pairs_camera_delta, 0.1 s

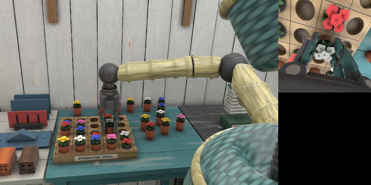R -128 139 1143, -5 93 37, 98 -2 18, 38. Base. Camera 1475, 5 -93 -37

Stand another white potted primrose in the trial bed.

position x=+0 y=+6 z=+2 grip=-2 | base forward=+0 left=+0 turn_left=+0.0
